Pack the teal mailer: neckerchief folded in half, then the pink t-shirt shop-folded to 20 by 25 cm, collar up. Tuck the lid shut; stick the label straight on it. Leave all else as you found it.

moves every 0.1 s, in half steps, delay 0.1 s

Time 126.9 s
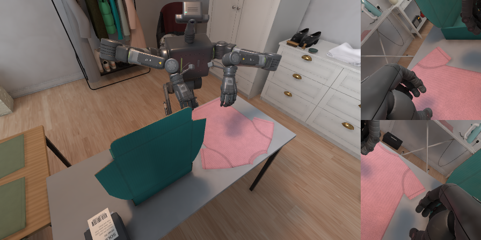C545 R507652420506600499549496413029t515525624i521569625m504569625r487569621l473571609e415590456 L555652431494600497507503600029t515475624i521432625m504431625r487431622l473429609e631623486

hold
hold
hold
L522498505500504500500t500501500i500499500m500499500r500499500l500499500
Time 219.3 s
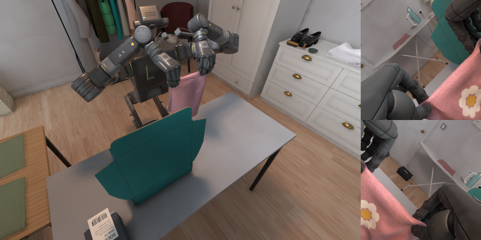C545 R487609407518598490576479439002t515532624i522549625m502549627r487547622l472549609e397603394 L518608427503598479473521594002t516469624i521452625m508451626r488453621l472451609e566604501

B502430500
B502431500
B502433500
B502438500
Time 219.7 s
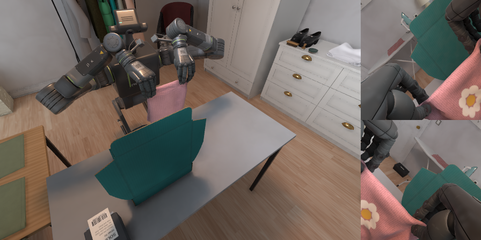C545 R463609390518598490576479439002t515532624i522549625m502549627r487547622l472549609e374603377 L494608411503598479473521594002t516469624i521452625m508451626r488453621l472451609e543604484

B502443500
B502448500
B501454501
B501460501
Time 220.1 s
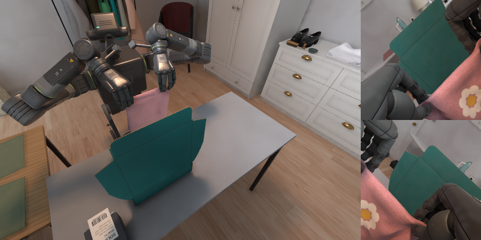C545 R445609377519598490576479439002t515532624i522549625m502549627r487547622l472549609e356603365 L476608398503598479473521594002t516469624i521452625m508451626r488453621l472451609e525604472

B501467500
B501475499
B501483500
B500490500
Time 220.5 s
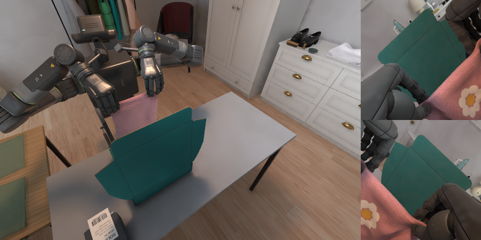C545 R436609371519598490576479439002t515532624i522549625m502549627r487547622l472549609e347602358 L466608391503598479473521594002t516469624i521452625m508451626r488453621l472451609e515604465

hold
hold
hold
hold
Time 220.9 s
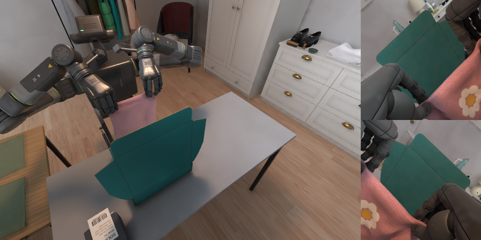C545 R436608371518598490576479439002t515532624i522549625m502549627r487547622l472549609e346603358 L466608391502598479473521594002t516469624i521452625m508451626r488453621l472451609e515604465

hold
hold
hold
hold
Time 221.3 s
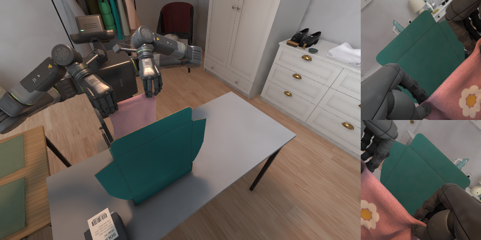C545 R435609371518598490576479439002t515532624i522549625m502549627r487547622l472549609e346603358 L466608391503598479473521594002t516469624i521452625m508451626r488453621l472451609e515604465

hold
hold
hold
hold
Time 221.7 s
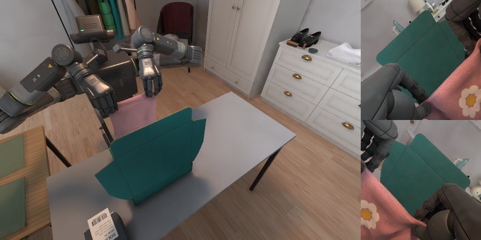C545 R436609371518598490576479439002t515532624i522549625m502549627r487547622l472549609e346603358 L466608391503598479473521594002t516469624i521452625m508451626r488453621l472451609e515604465

hold
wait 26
R498504500 L498504500
R498510500 L498510498
R496518498 L496518498
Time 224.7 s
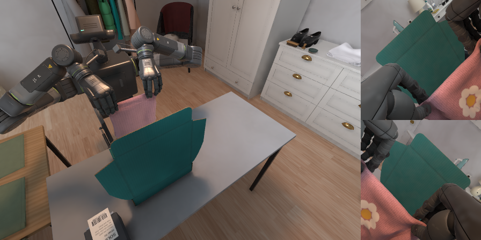C545 R435610371518598490576479439002t515532624i522549625m502549627r487547622l472549609e345603357 L466609391503598479473521594002t516469624i521452625m508451626r488453621l472451609e515605465

R497522496 L497522496
R497526496 L495526495
R497530496 L495530495
R496534498 L494536497500502500500
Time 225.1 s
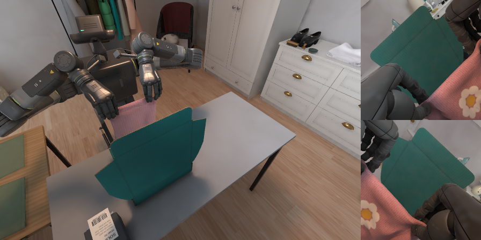C545 R435615369518598490576479439002t515532624i522549625m502549627r487547622l472549609e344607357 L465615389503598479473521594002t516469624i521452625m508451626r488453621l472451609e515607464

R496538499 L496540498
R498540500 L498540500
R498542502 L498542502
R498544504 L498544504
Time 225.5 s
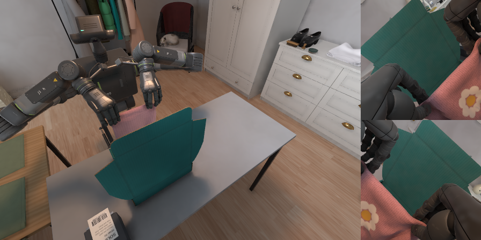C545 R435624369518598490576479439002t515532624i522549625m502549627r487547622l472549609e342612356 L465623389502598479474521594002t516469624i521452625m508451626r488453621l472451609e517612464

R495544507 L497544506
R493538511 L495538509
R490532515 L492532515
R485522520e488506500 L485524522
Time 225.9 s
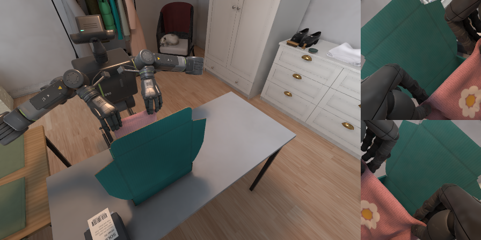C545 R434632370518598490576479439002t515532624i522549625m502549627r487547622l472549609e340616355 L464632390502598479473521594002t516469624i521452625m508451626r488453621l472451609e518617465

R482516528e492502501 L482516528
R482508528e492498501 L482510528
R485506524e496498501 L485506526
R488502519 L487502521
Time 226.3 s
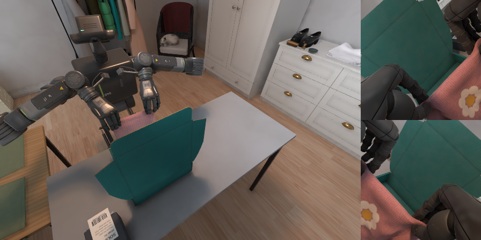C545 R430634375519598490576479439002t515532624i522549625m502549627r487547622l472549609e338616355 L461634395502598479473521594002t516469624i521452625m508451626r488453621l472451609e518618466

R490500517 L490500515
R493498509 L495498509
hold
hold
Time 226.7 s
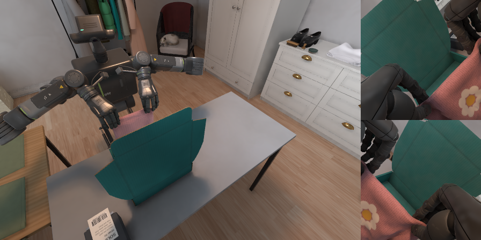C545 R429635377518598490576479439002t515532624i522549625m502549627r487547622l472549609e338616355 L459635397502598479473521594002t516469624i521452625m508451626r488453621l472451609e518617466

hold
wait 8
R504502497 L502502496
R509506491500502500500 L507506489
R512510485 L512510483
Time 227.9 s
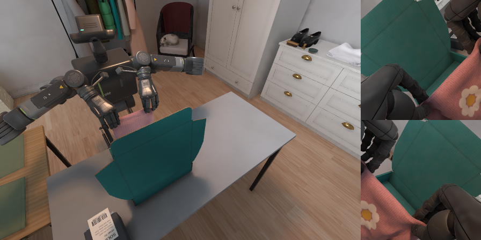C545 R430635377518598490576479439002t515532624i522549625m502549627r487547622l472549609e338616355 L460635397502598479474521594002t516469624i521452625m508451626r488453621l472451609e518618466

R512510481 L514512482
R515514480 L514516482
R515518480500500498500 L513516479498500500500e503510504
R514520482 L513520479
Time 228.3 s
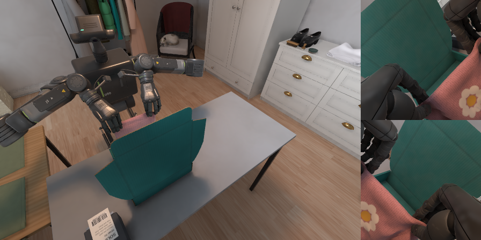C545 R433638373518598490576480438002t515532624i522549625m502549627r487547622l472549609e339619355 L463638392502598479474521594002t516469624i521452625m508451626r488453621l472451609e519621467

R512522481498500498500 L513522479496500499500
R510524483496500498500 L512526483
R510528485 L512528485496500499500
R508528487498500498500 L509528489
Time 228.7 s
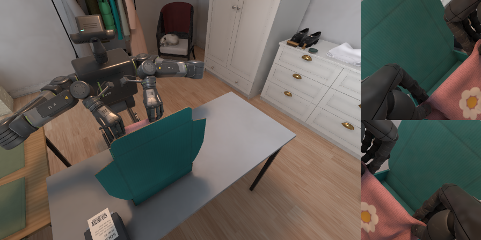C545 R435643369520597489575478438002t515532624i522549625m502549627r487547622l472549609e339623355 L465643388502597478474522594002t516469624i521452625m508451626r488453621l472451609e519624467

R507528489499500496500 L507528491496500499500
R505526491497500496500 L505526493496500498500
R505526495 L505526495496500498500
R502524496498500498500 L502524496496500499500
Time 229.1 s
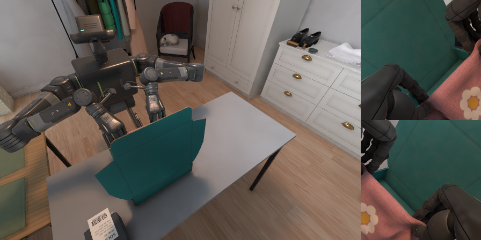C545 R437649366522597487575475439002t515532624i522549625m502549627r487547622l472549609e338627355 L467649386503597476474524593002t516469624i521451625m508451626r488453621l472451609e520629468

R502520498e496506501 L502520498
R500512500498500498500 L500512500
hold
hold
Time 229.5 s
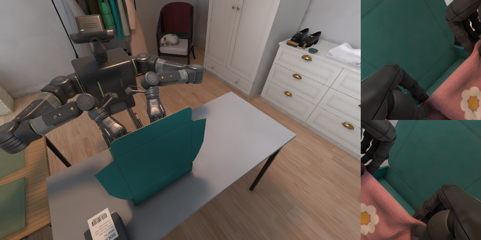C545 R437653365523597487575474439002t515532624i522549625m502549627r487547622l472549609e337628355 L467653385503597474474526593002t516469624i521451625m508451626r488453621l472451609e520631469

hold
hold
hold
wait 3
R500488502 L500488500
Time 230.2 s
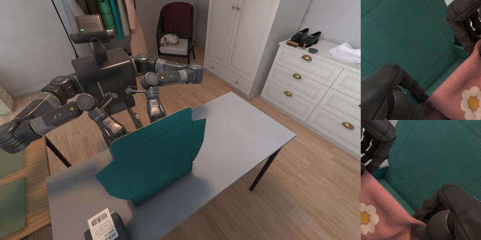C545 R437653365523596487575474439002t515532624i522549625m502549627r487547622l472549609e337628355 L467653385503597474474526593002t516469624i521451625m508451626r488453621l472451609e520631469

R500478500502500502500 L500478500
R500468500 L500468500502500500500
R500464500502500502500 L500464500
R500460500 L500460500502500500500
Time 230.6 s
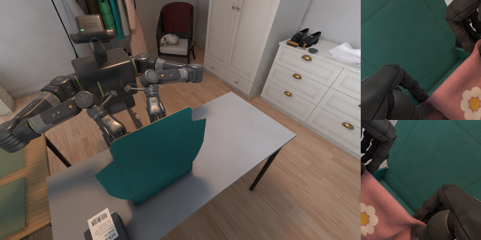C545 R437648365521597488575476438002t515532624i522549625m502549627r487547622l472549609e338625355 L467648385503597475474525593002t516469624i521451625m508451626r488453621l472451609e519628468

R500456500502500502500 L500456502502500500500
R500452502501500504500 L500452502504500501500e497466494
R500448502 L500448500
R500444502502500502500 L500444500504500501500
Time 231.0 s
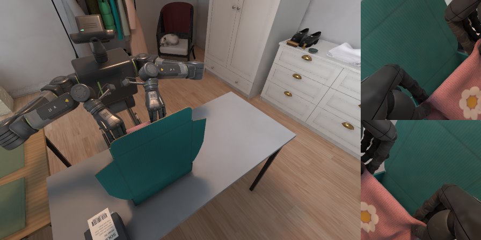C545 R438639365519597489575478438002t515532624i522549625m502549627r487547622l472549609e340620355 L468639385503597477474523594002t516469624i521451625m508451626r488453621l472451609e519622466

R500442502504500502500 L500442502504500501500
R498434504503500504500 L498436504504500501500
R495430507503500504500 L495432507506500501500
R493428511503500506500e511450507 L492426513506500503500
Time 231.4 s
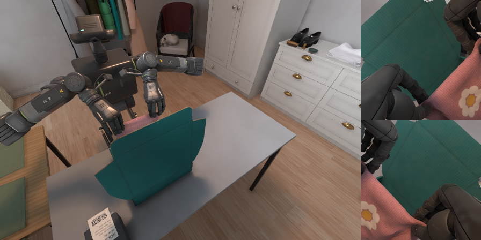C545 R437627365517598491576481438002t515532624i522549625m502549627r487547622l472549609e343614355 L467627385502598481474519594002t516469624i521452625m508451626r488453621l472451609e517615464

R490430517503500506500e513454508 L490428517506500503500
R487438521503500506500e511460507 L487438521506500501500
R485452526505500505500 L483454526508500501500
R477468535505500507500 L477468535510500503500
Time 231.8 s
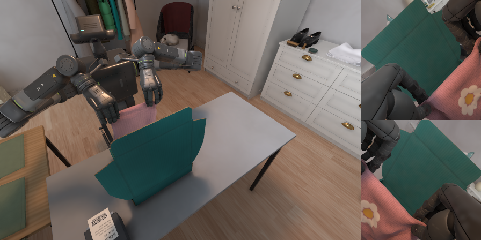C545 R435615369513599494577486437002t515532624i522549625m502549627r487547622l472549609e345605357 L465615389501599485473515595002t516469624i521452625m508451626r488453621l472451609e514607462

R470478547507498509500 L470478545510500503500e492472501
R465488554507498509500 L465488554512502503500e496474503
R465492556507500509500 L463492556510502501500e494468513
R465506554505500507500 L465506554508500501500e497470520
